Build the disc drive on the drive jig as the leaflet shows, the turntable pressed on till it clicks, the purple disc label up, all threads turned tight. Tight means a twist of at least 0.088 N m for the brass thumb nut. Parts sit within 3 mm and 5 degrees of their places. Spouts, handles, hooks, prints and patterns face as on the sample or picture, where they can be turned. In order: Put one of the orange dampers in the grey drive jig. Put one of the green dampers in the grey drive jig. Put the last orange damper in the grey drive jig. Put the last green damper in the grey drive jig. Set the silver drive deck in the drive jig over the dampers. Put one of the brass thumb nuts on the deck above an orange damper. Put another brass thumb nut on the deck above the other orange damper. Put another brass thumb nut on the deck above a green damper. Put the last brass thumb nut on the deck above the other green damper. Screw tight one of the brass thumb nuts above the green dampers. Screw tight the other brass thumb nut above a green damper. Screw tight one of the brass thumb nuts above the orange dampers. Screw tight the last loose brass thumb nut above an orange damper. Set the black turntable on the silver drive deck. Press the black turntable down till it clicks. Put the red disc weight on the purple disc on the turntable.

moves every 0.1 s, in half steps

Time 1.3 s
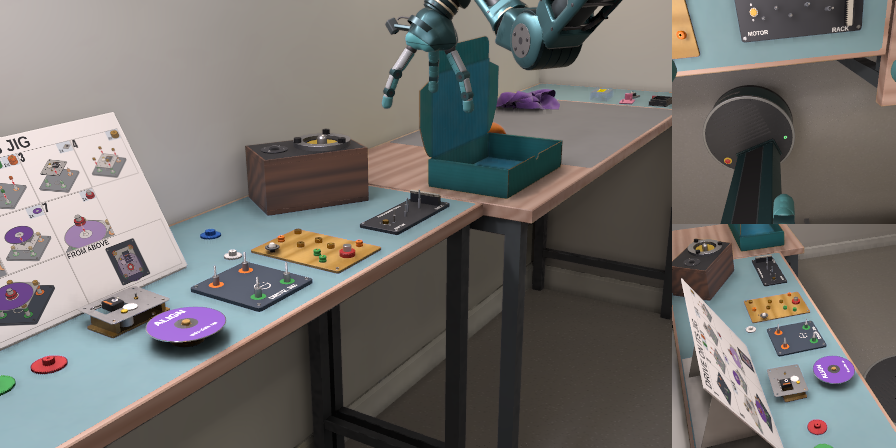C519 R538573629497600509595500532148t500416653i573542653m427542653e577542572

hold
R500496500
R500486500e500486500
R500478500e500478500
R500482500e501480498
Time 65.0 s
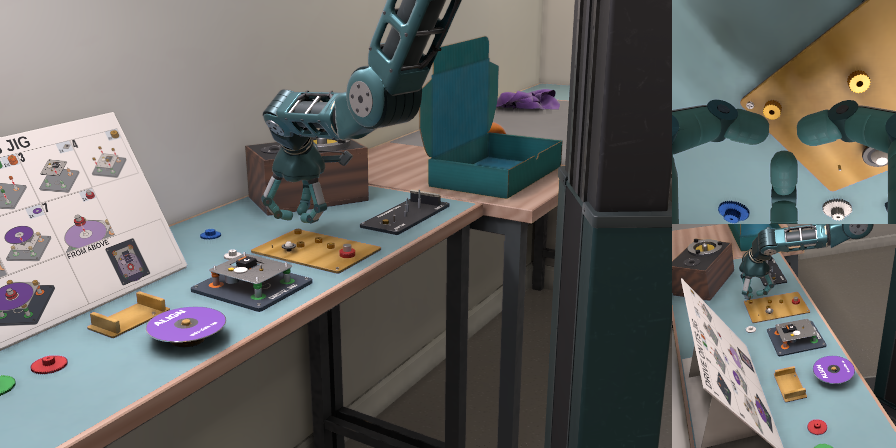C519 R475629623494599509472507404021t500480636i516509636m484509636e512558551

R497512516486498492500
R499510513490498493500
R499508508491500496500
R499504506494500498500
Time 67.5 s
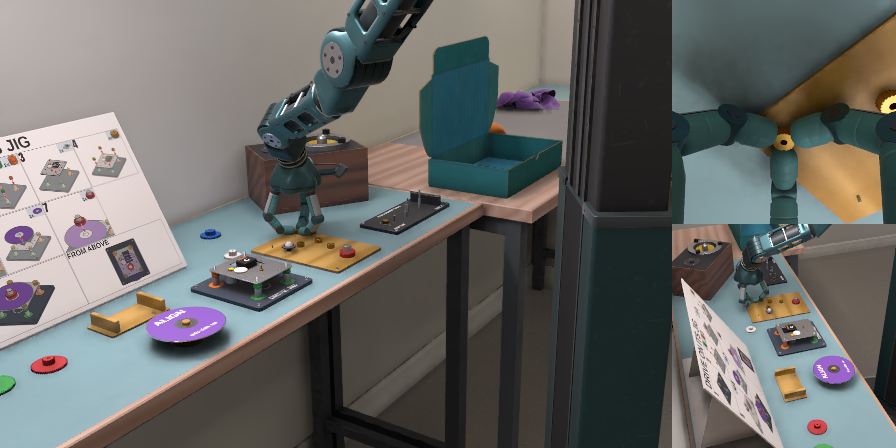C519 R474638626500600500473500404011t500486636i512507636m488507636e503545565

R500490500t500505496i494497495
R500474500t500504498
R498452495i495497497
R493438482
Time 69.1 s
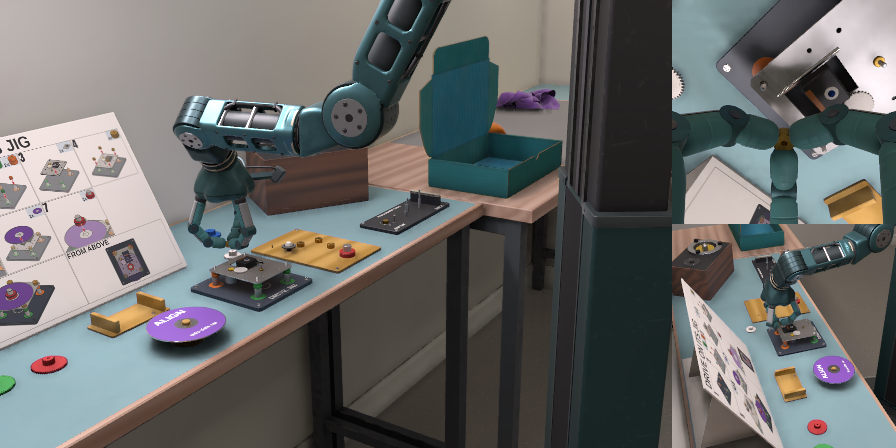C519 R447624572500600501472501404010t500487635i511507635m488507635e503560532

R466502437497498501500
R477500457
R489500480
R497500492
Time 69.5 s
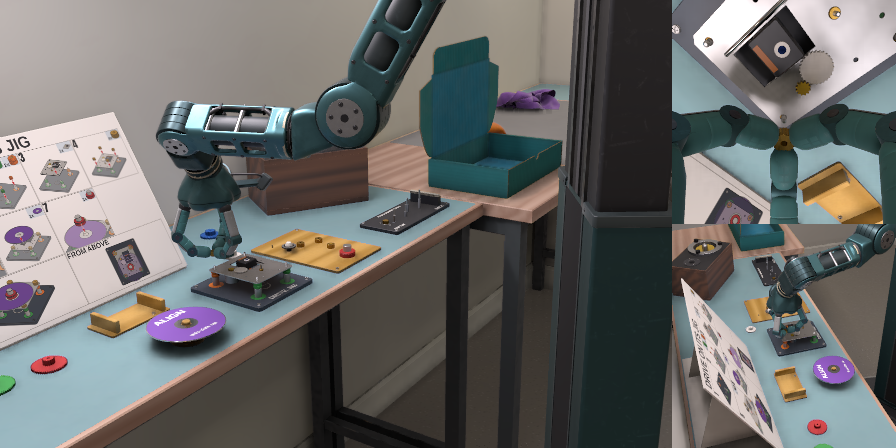C519 R443625564500600500472500404010t500487635i511507635m488507635e501559529

hold
hold
R499510502
R499518502
R499522502
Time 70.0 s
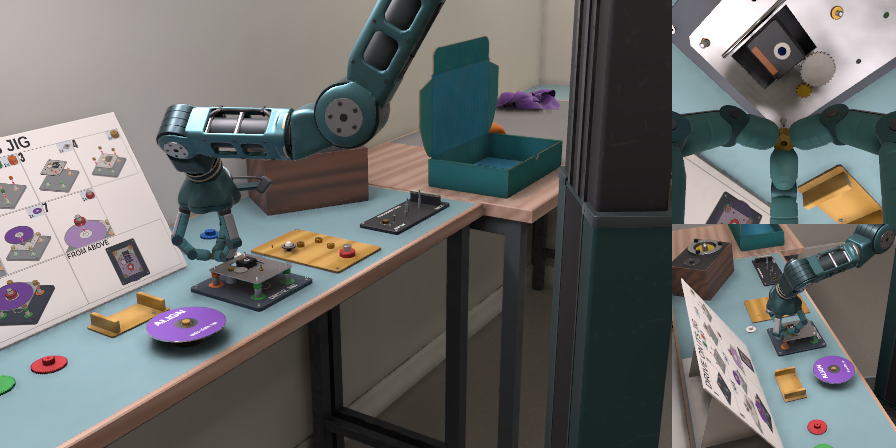C519 R442626564500600500472500404010t500487635i511507635m488507635e500559529

R502518501
R500516500
R500514500
hold
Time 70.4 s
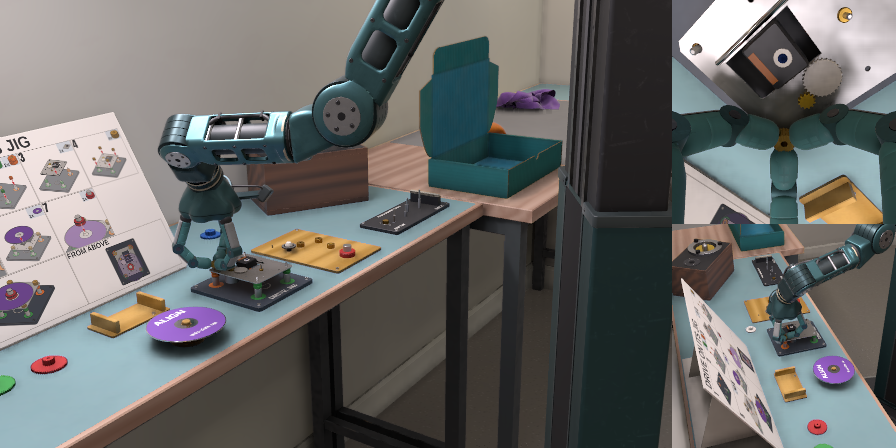C519 R442630565500600500472500404010t500487635i511507635m488507635e499558529

hold
hold
R502500501
hold
hold
R503500503
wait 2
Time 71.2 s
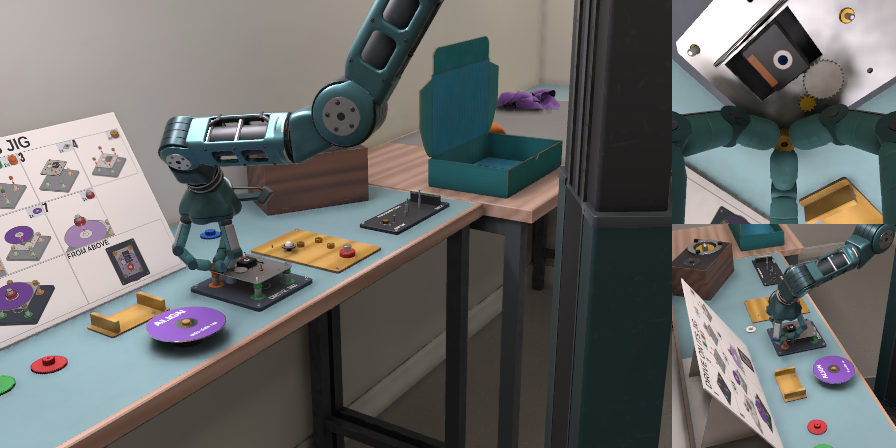C519 R442630565500600500472500404010t500487635i511507635m488507636e500559529

Rm506496496
Rm506496496
Rt500501499i498498499m503498498
R502498501t500499500i499500500m501500500
Ri501500500m499500500
R502498501t500498500i501501500m499501500
R501492503i502501499m498501499
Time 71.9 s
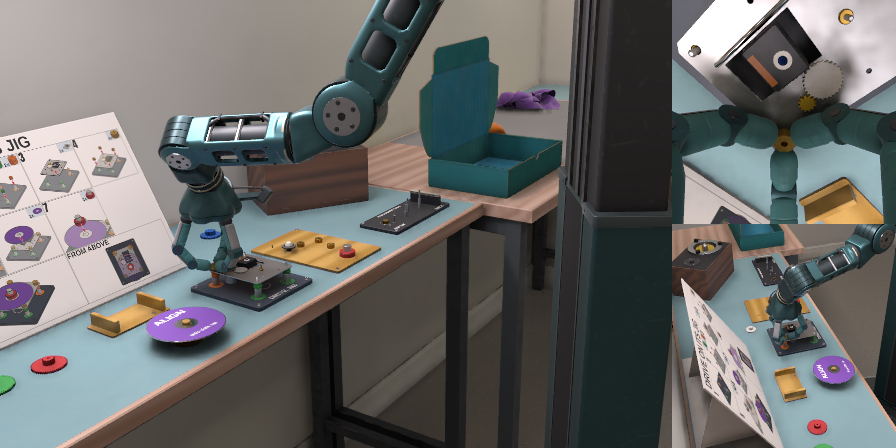C519 R443630565500600500472500404013t500486636i512507636m486508636e500559529

R502482501t500497500i503502499m498501499
R500474500t500497500m497501499
R500470500t500497501i503502501m498501501
R498476499t500497501
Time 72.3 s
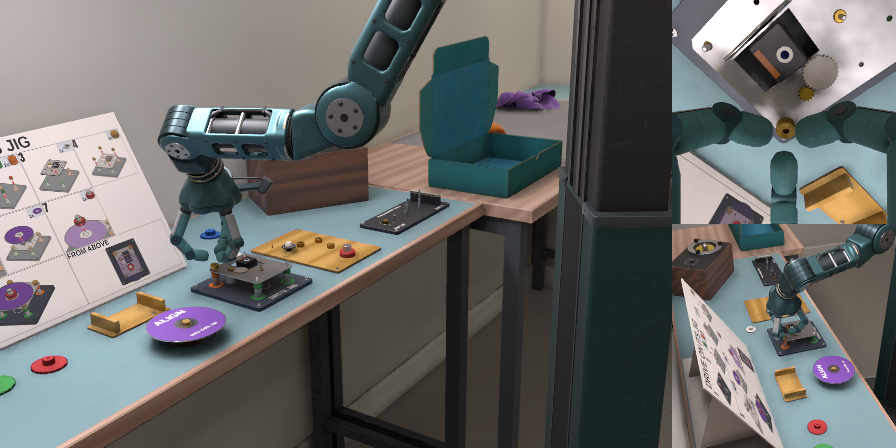C519 R443626565500600500472500404019t500483636i515509635m484509635e501559529

R500488500
hold
hold
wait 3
R498498499
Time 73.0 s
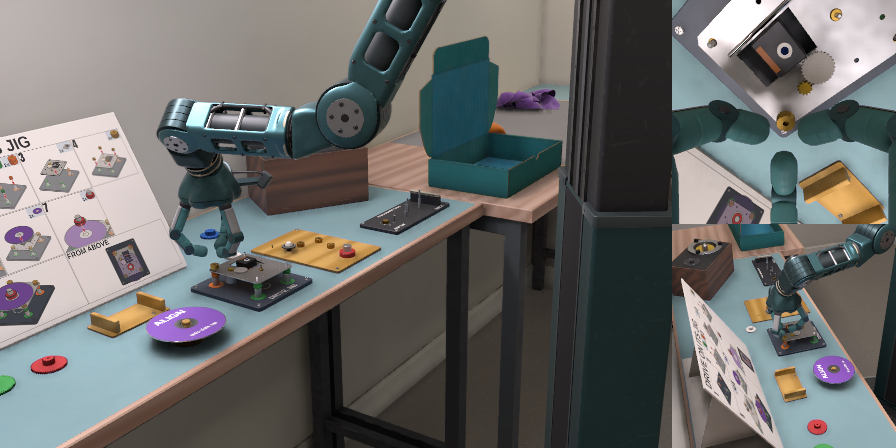C519 R443624565500600500472500404022t500481637i516509636m483510636e501559529

hold
R498500499
hold
hold
R508498506504502502500
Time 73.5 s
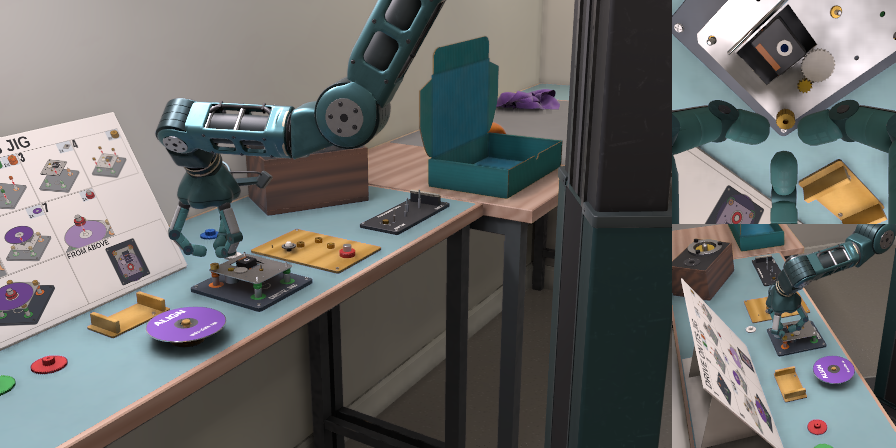C519 R442624565500600500472500404022t500481637i516509636m483510636e500559529

R518496514507508503500
R534496528512514507500
R544494539515520511500
R557494549519524512500
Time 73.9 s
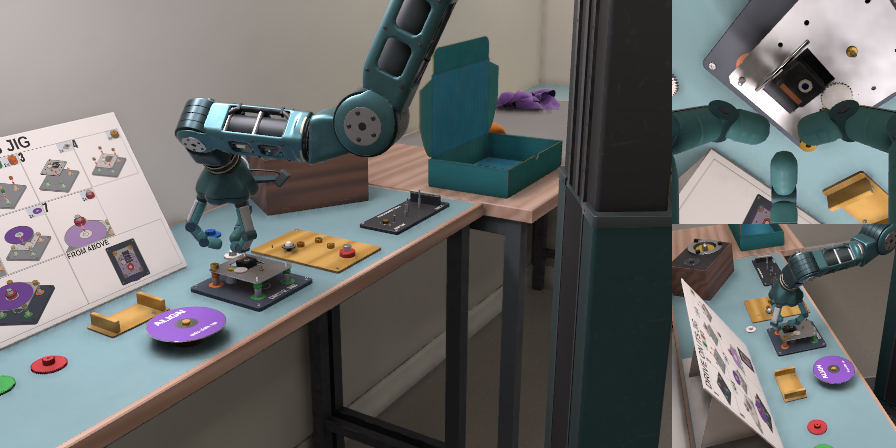C519 R449623571494599509462506408022t500481637i516509636m483510636e507562528

R562494553520526515500
R567496557520528515500
R568498560517530516500
R569500563514532517500
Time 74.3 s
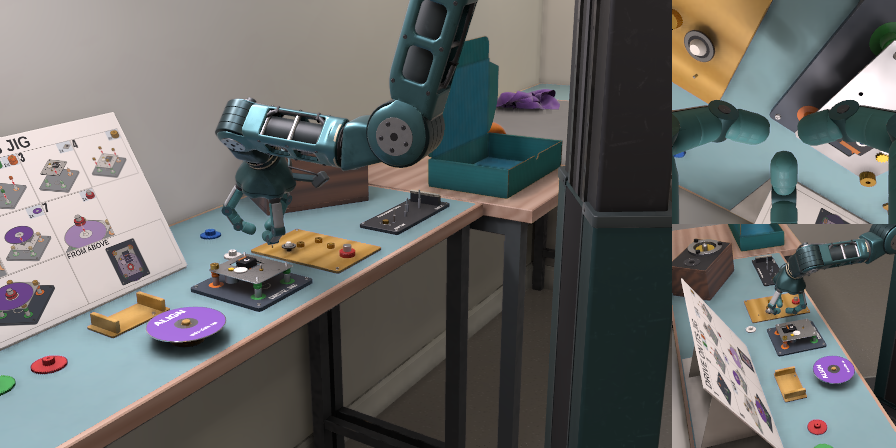C519 R463622584487596523443512419022t500481637i516510636m483510636e518566527

R570502565513532516500
R573506569509534515500
R574512571501534513500
R565520572489532506500
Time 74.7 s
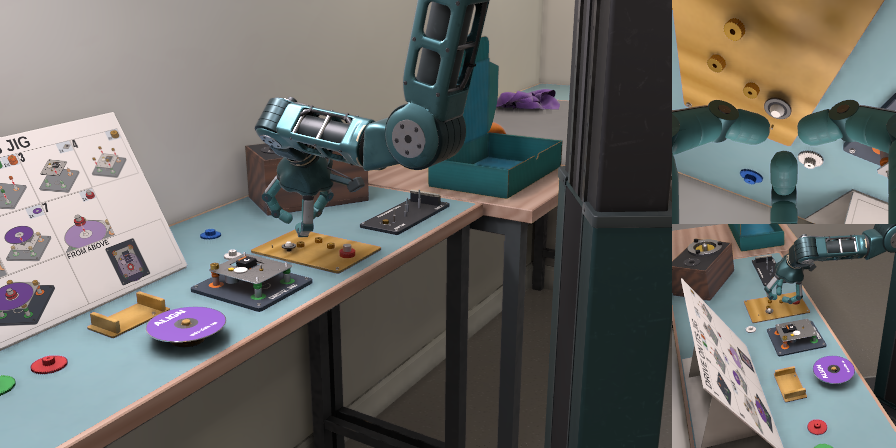C519 R478624598483594530424507435022t500481637i516510636m483510636e525567527

R549524567479528498500
R529526558474522491500
R516524548472516488500
R508518536475512487500
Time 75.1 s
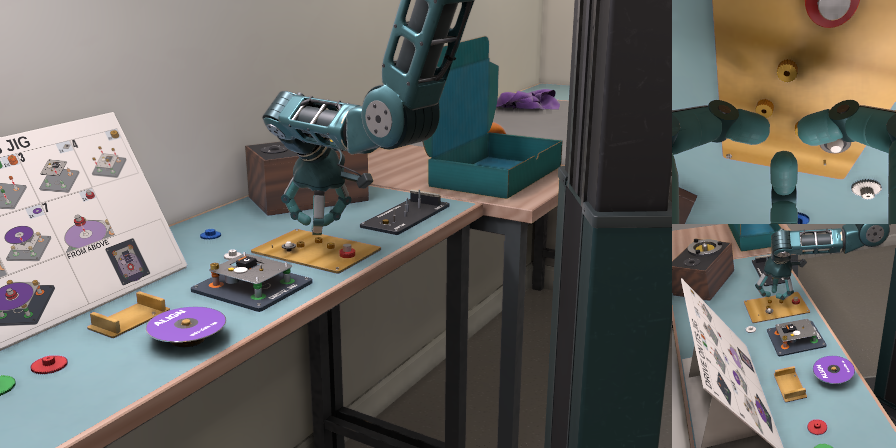C519 R484629609492599514416501446022t500481637i516510636m483510636e518563540

R507514525479508489500
R504510517484506491500
R502508512488504493500
R500506511492504494500
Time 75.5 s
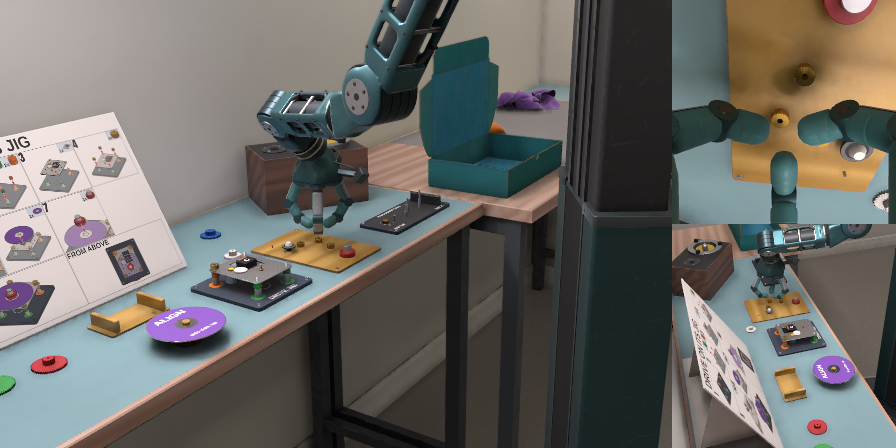C519 R485631612498600503414500449022t500481637i516510636m483510636e511557551

R500506509493502495500
R499504506494502498500
hold
R500500500500500500500
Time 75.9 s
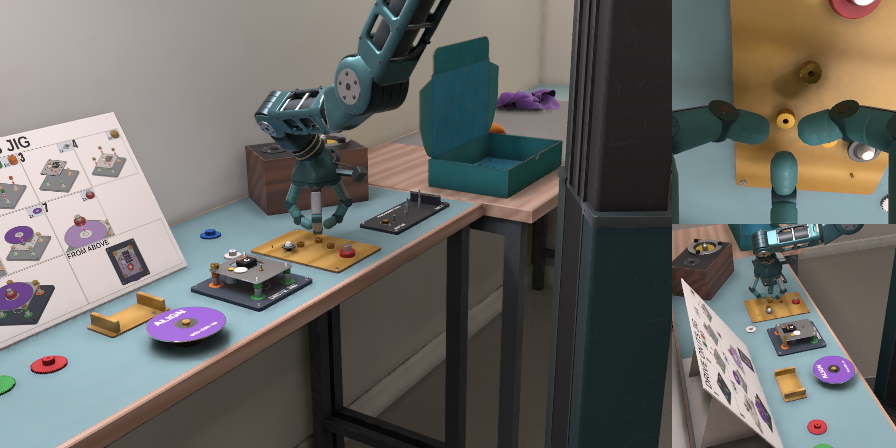C519 R484632613500600500413500451022t500481637i516510636m483510636e508554555

hold
R501502498
R499512497
R499526497
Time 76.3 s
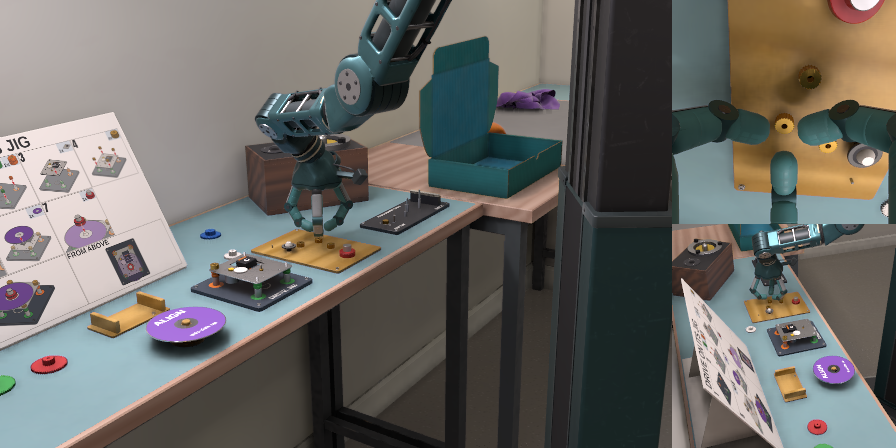C519 R485634613500600500413500450022t500481637i516510636m483510636e508554555

R498530499
R500526500
R500514500
R500504500
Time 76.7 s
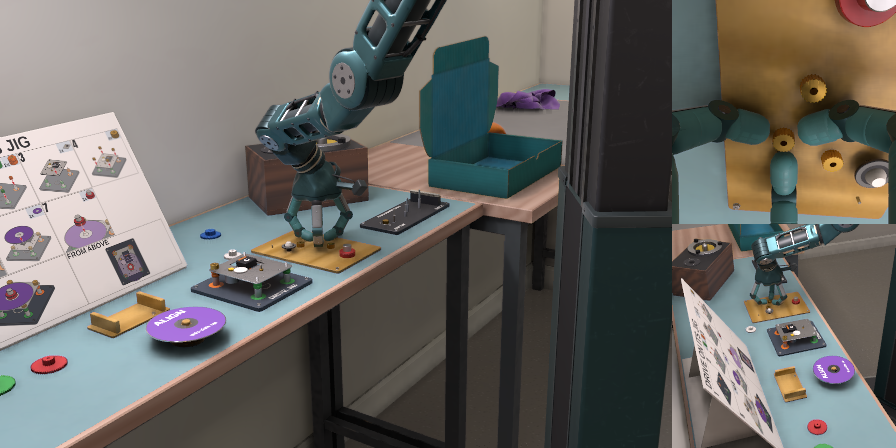C519 R484638613500600500413500450022t500481637i516510636m483510636e506552557

hold
R501500498
Rt500504500i498499501m502499500
R500502500t500506500i496498501m504497500
R500502500
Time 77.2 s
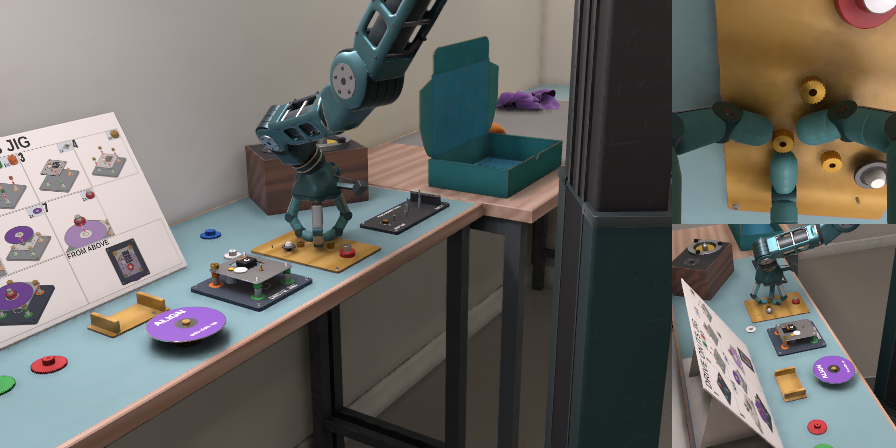C519 R485638613500600500413500450019t500483637i516509637m484509637e506552557

Rt500504500i496497500m504497500
Rt500502500i496497500m501500500
Rt500499500i495497500
Rt500501498i498499498m503498498
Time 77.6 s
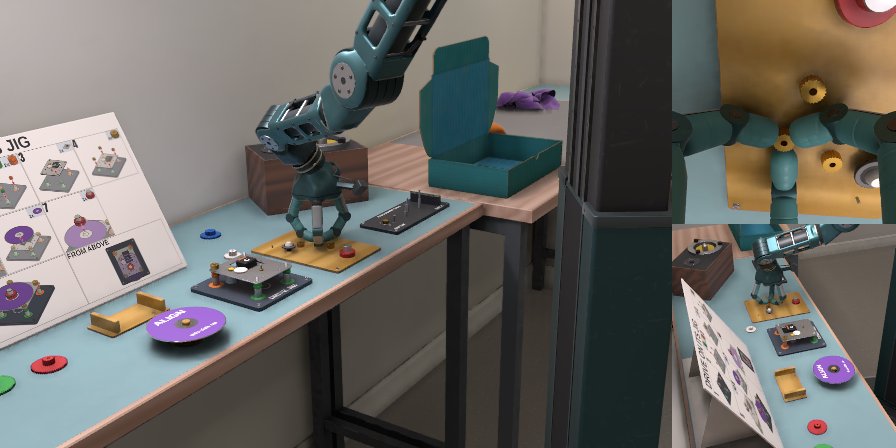C519 R484638613500600500413500450011t500486637i511506637m487508637e506552557

Rt500503497i497498496m506496496
Rt500506496i495497495m508495494
R500492500t500503498i497498497m505497497
R500478500i497498498
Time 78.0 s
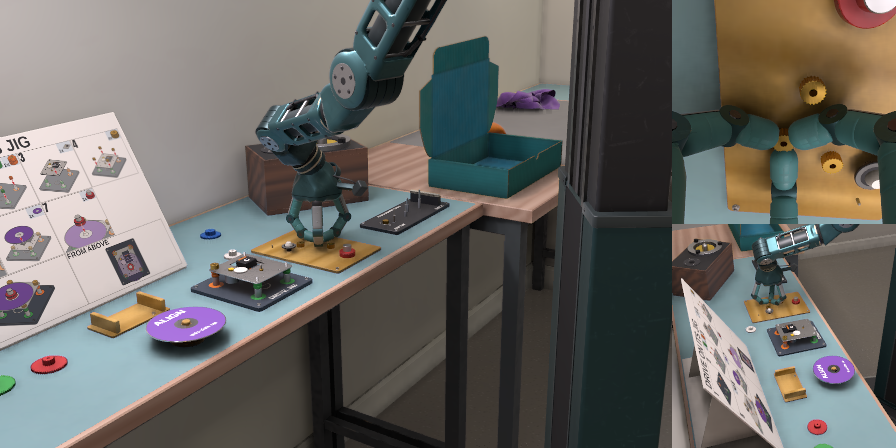C519 R484638613500600500413500450010t500487635i511506636m488507636e507552557

R499460497500498500500m504497498
R492446492500494500500
R478444475500484500500
R463450460500474500500t500503498i496497497m505496496
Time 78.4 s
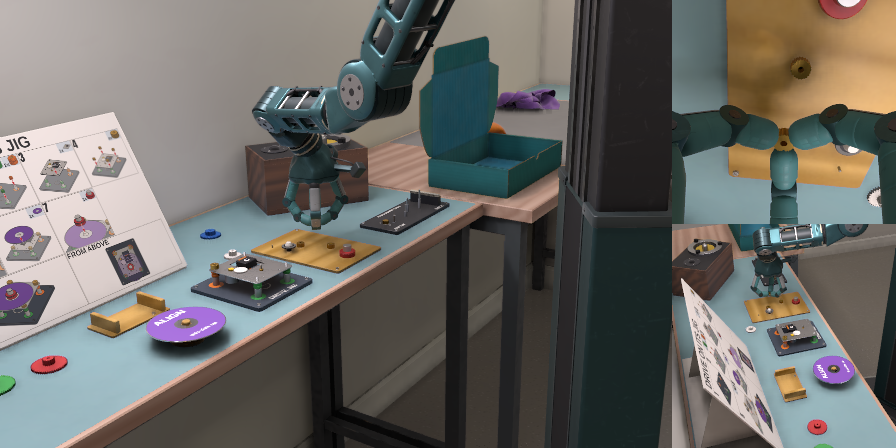C519 R483628611500600500416500446010t500487635i511506636m488507636e509556552

R454468450500466500500t500504498i495497497m506496496
R450484445500464500500m506496496
R449496443500462500500m506496496
R450502445500462500500i494496496m506496496
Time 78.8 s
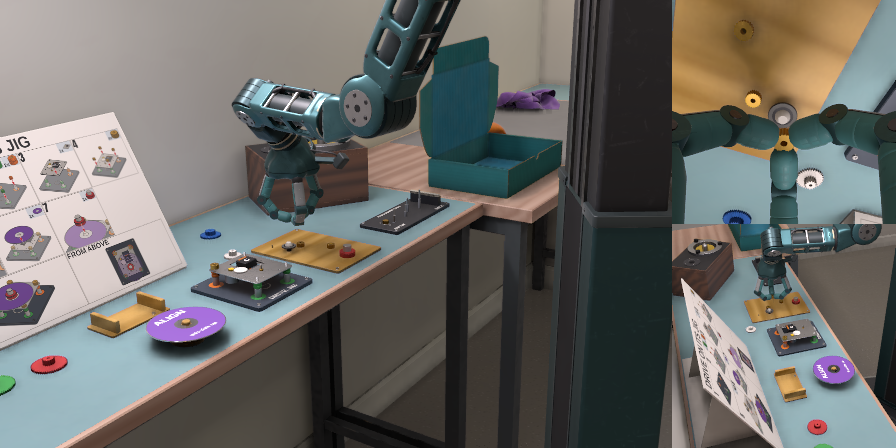C519 R473624600500600501432501427010t500487636i511506636m488507636e510560543

R449504447500462500500i494496496m506496496
R449504447498462499500
R450502445497462501500
R451502446499464502500
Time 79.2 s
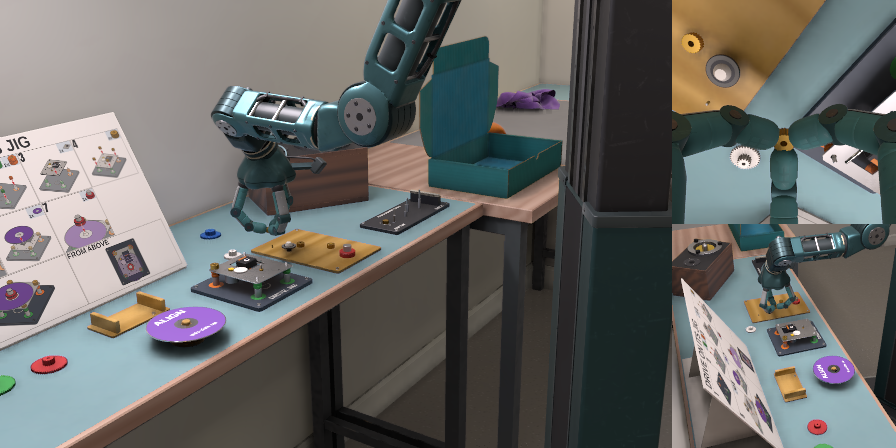C519 R463624589501600500454500411010t500487636i511506636m488507636e509561537

R455502452499466502500
R463502460500472500500
R472500470500478500500
R481500479500486500500
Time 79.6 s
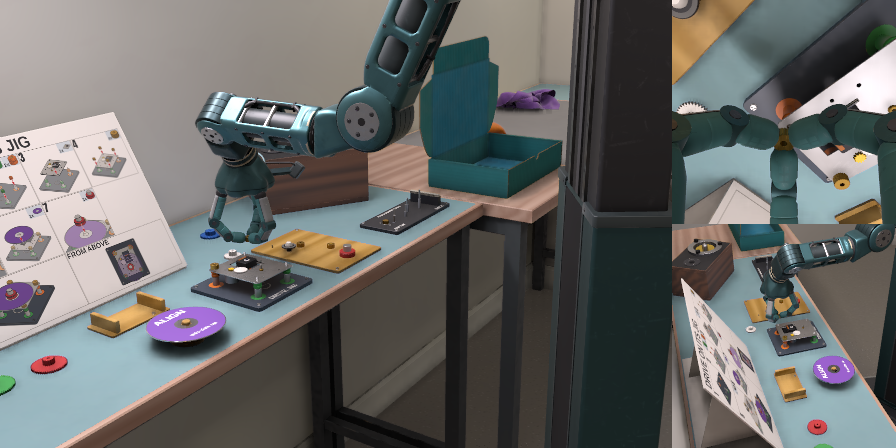C519 R455625580501600500473501404010t500487636i511506636m488507636e508562533

R489500491499492502500
hold
hold
Ri495496496m506495496
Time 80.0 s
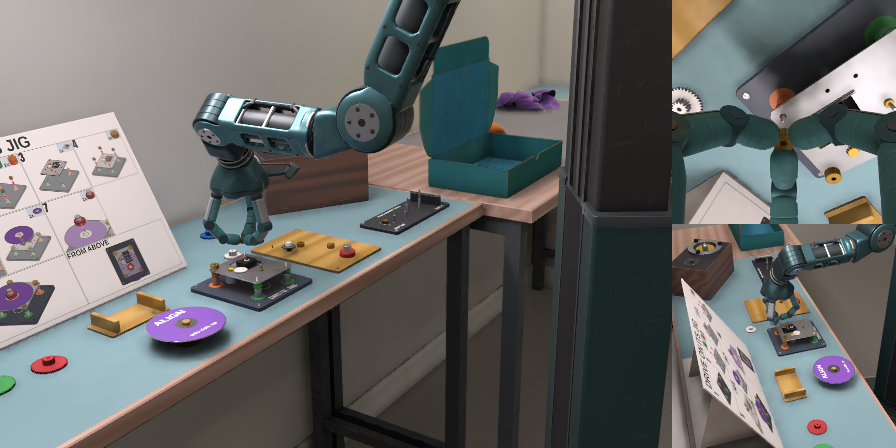C519 R453625579500600500476500403010t500487636i511506636m488507636e508562532

R502502501i495496496m506495496
R500510500i495496496m506495496
R500518500i495496496m506495496
R500520500i495496496m506495496
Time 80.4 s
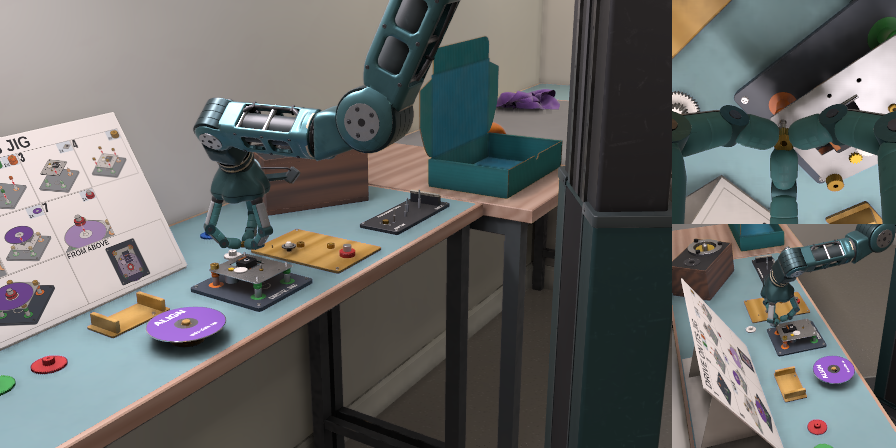C519 R453627579500600500476500403009t500487636i511506636m488507636e508562533

R500518500i495496496m505495495
R500516500i495496496m505495495
R500514500i495496496m505495495
Ri495496496m505495496
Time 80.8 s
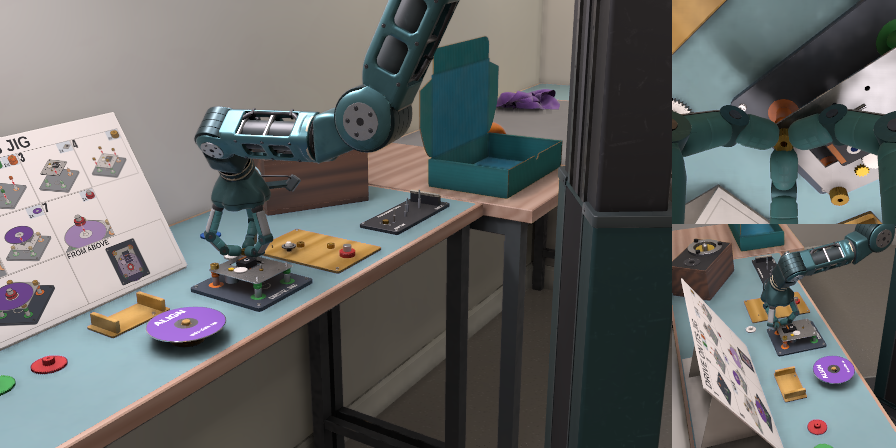C519 R453630579500600500476500403010t500487636i511506636m488507636e508561533

Ri495496496m506495496
Ri495496497m506495496
Ri495496497m506495496
Ri495496497m506495496
Ri495496497m506494496
Rt500502499i498498498m503497498
R502498501t500500499i500500499m501500500
Rt500499500i501500500m499500500
Rt500498500i501501500m499501500
R500492500t500498500i502501500m498501499
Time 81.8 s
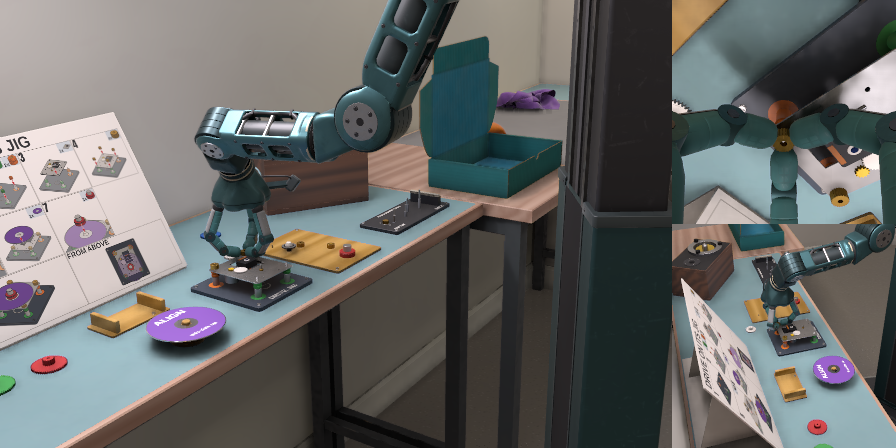C519 R453630579500600500476500403013t500486636i512507636m486508637e508562533

R500482500t500497500i503502500m498501499
R500472500t500497500i503502500m497502499
R500470500t500497500i503502500m498501500
R500476500
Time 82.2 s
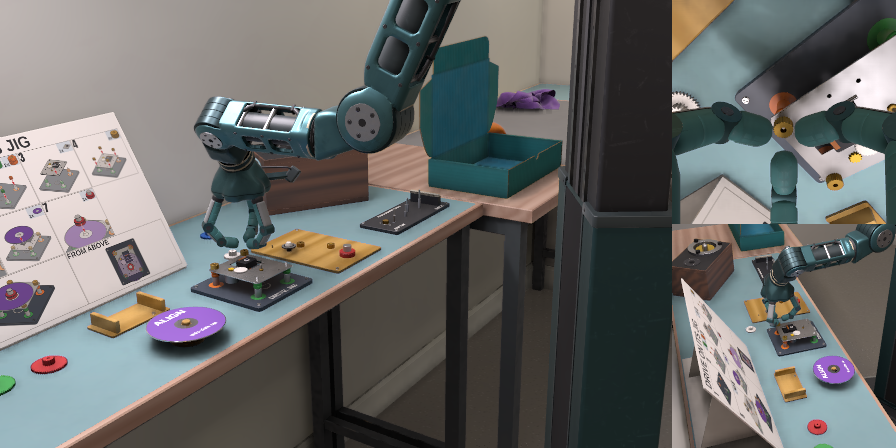C519 R454625579500600500476500403020t500482636i515509636m484509636e508562532

R498488499i502501500
hold
Rt500499501
hold
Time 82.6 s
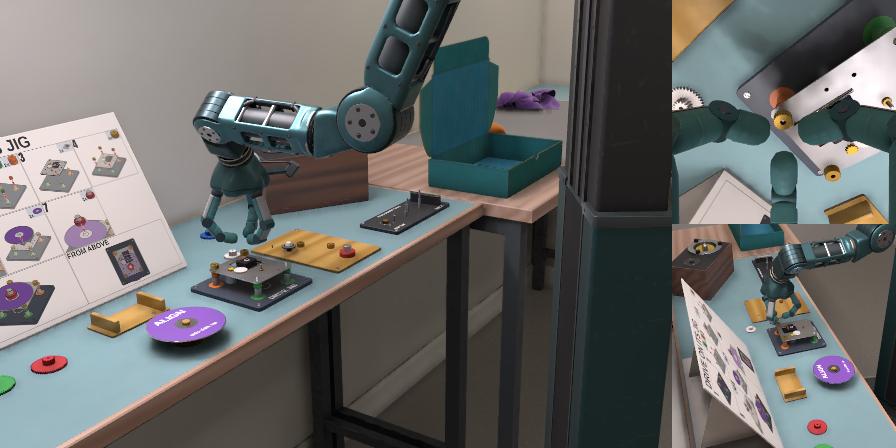C519 R453624579500600500476500403022t500481636i517510636m484509636e508562532

R506498502502498501500
R513498506506496502500
R528496512511492505500
R542496518518486508500
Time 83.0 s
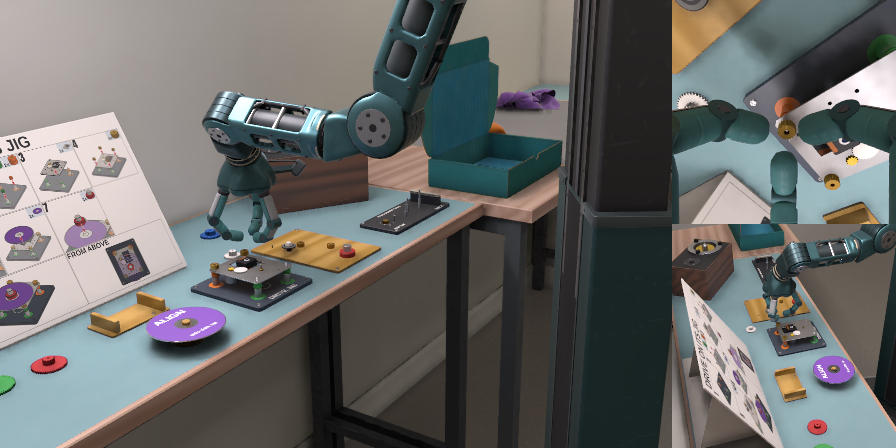C519 R457623581497600505480505402022t500480637i517510636m484509636e512563531

R557494525524480510500
R569494528528478512500
R578494532528476510500
R583498536527472508500
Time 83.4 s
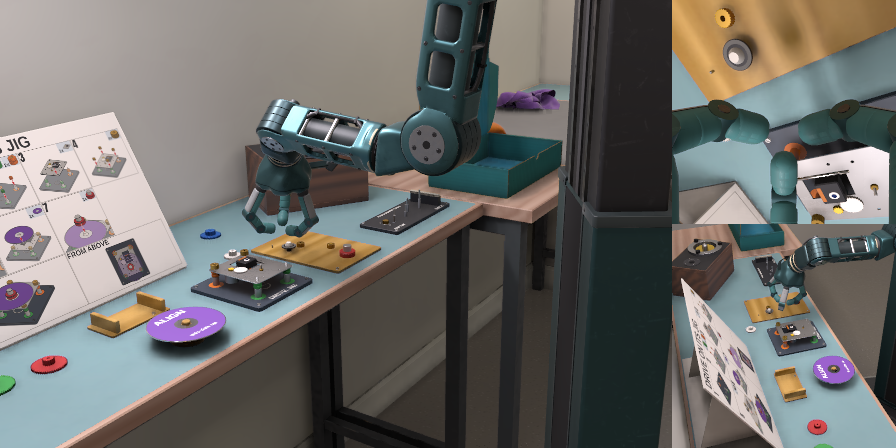C519 R471622588488597522495522403022t500480637i517510636m484509636e530568523

R586508544521470502500
R585520550509472495500
R572526551494476489500
R548530549481480483500
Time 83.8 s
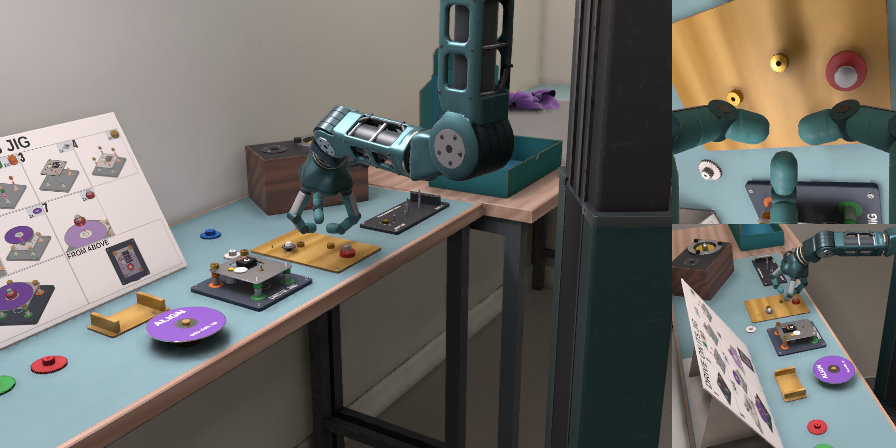C519 R487626597487597522514524404022t500480637i517510636m484509636e539569516

R527526542478484481500
R513522534477490483500
R508516521481494488500
R506512516484496491500
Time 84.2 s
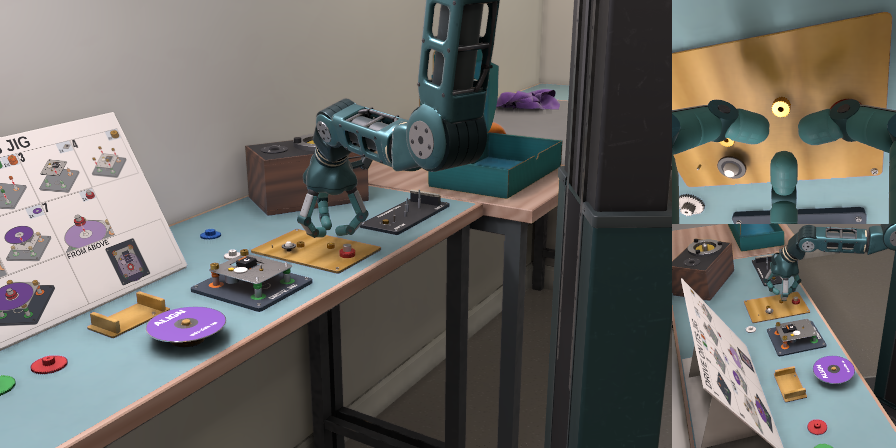C519 R490630603496600506523507403022t500480637i517510636m484509636e532568526

R504510511488496493500
R502506510492498494500
R501504507493498495500
R500502504496500498500
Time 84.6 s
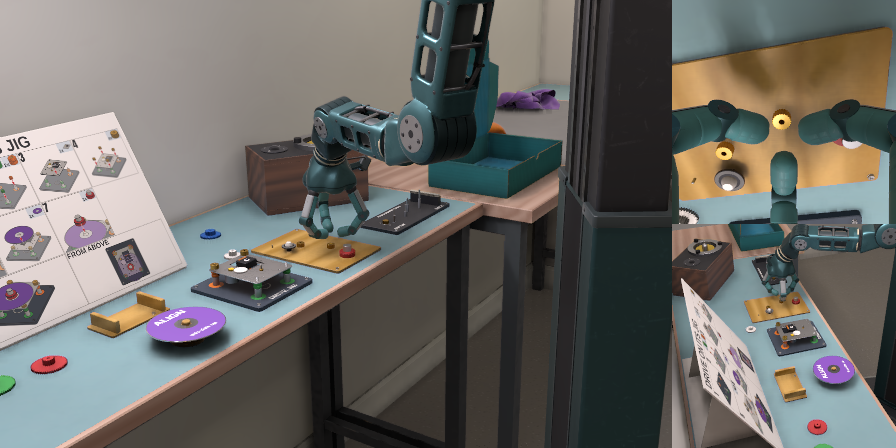C519 R491632605500600501524501403022t500480637i517510636m484509636e529567531

hold
hold
hold
hold
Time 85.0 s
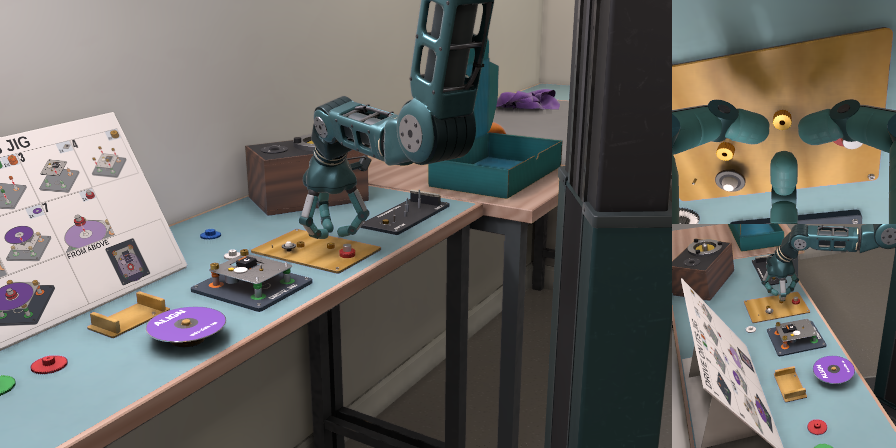C519 R491632605500600500524500403022t500480637i517510636m484509636e529567532

R498514499
R498528499
R498532499
R500526500
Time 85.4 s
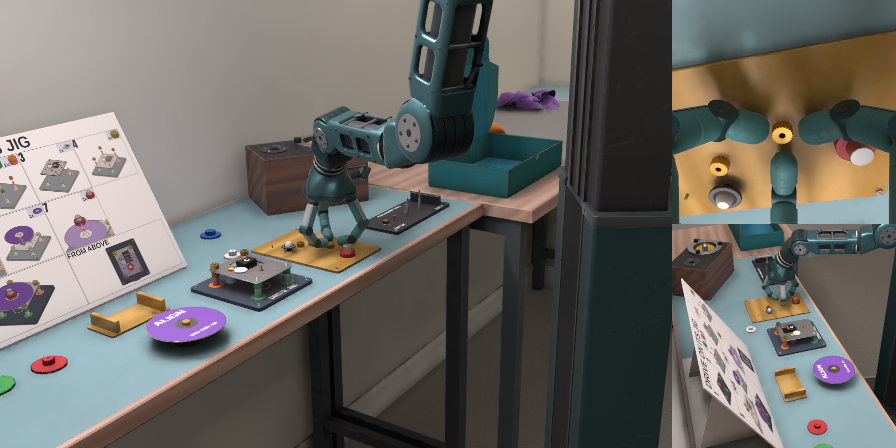C519 R490636605500600500524500403022t500480637i517510636m484509636e529567532

R500516500
hold
hold
R500502500t500503500i498499500m502499500
R499502502t500505500i496498500m504498500
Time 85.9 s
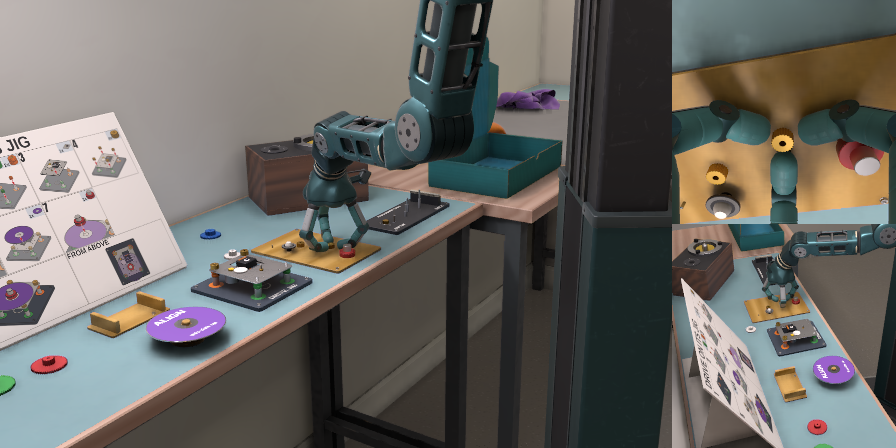C519 R490638605500600500524500403020t500482636i516509636m484509636e529567533

hold
Rt500504500i496498500m504498500
Rt500504500i496498500m504498500
Rt500499500m501499500
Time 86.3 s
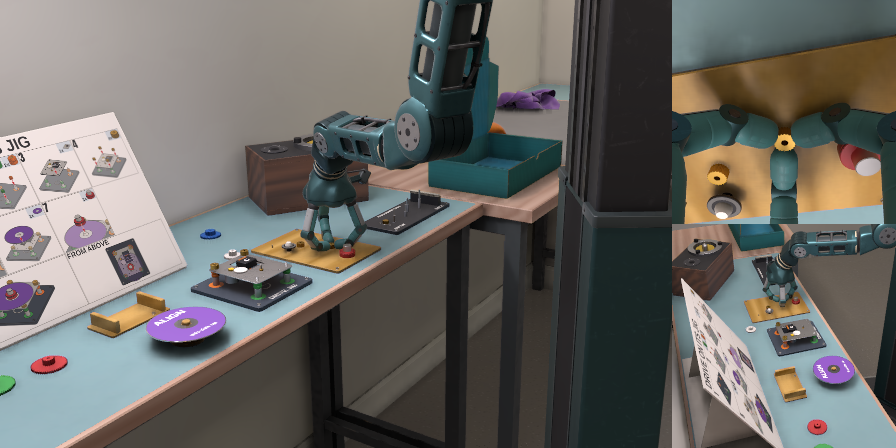C519 R490638605500600500524500403011t500487636i512507636m488507636e529567533

Rt500500499i499499499m501499499
R500500500t500502498i497498497m504498497
R500492500t500505497i495497496m506496496
R500478500
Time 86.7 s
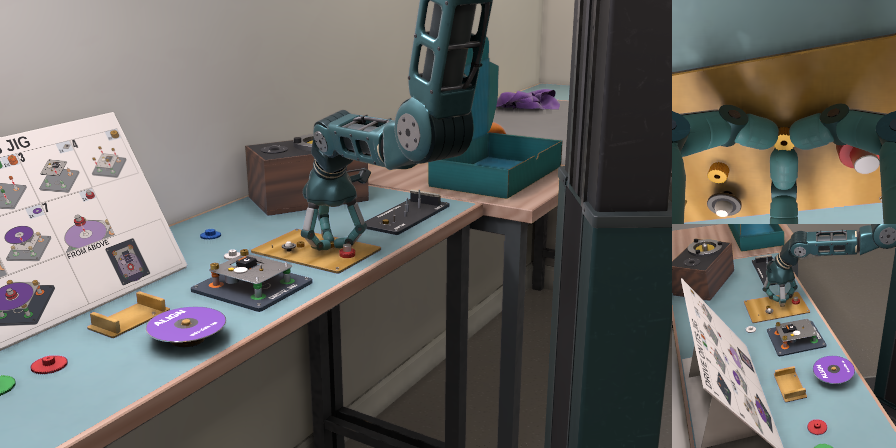C519 R490638605500600500524500403010t500487636i512507635m489507636e529567533

R499460497
R493446491
R481442468498502499500
R470450443
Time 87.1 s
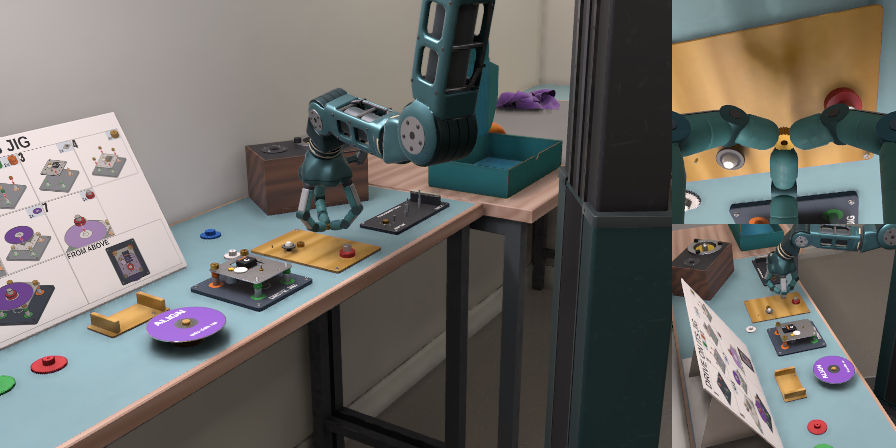C519 R489628602500600500524500403010t500487635i512507635m489506635e530567530

R459468423500504500500
R455486413
R452498409
R453502412498500499500
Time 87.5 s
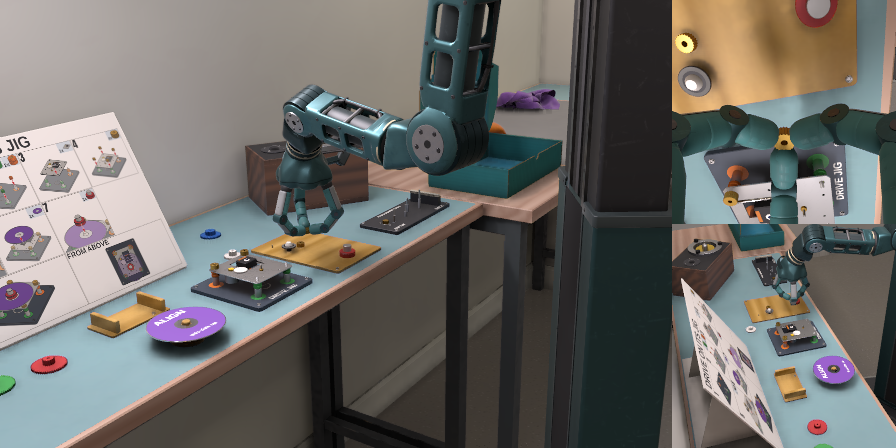C519 R479624583500600501522501402010t500487635i512507635m489506635e532568523

R453504412
R451502411
R451502411498498499500
R452502414498496499500
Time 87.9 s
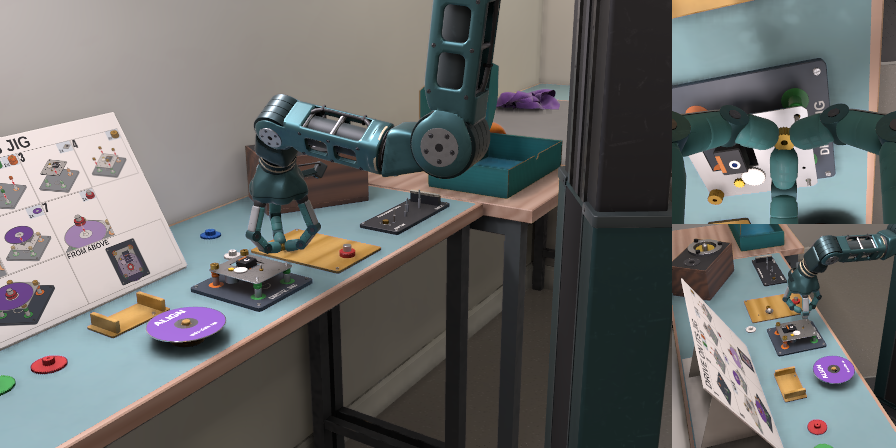C519 R469624565501600500523500403010t500487635i512507635m489506635e533568520

R457504418499496502500
R462502427499496502500
R471502446
R478500464
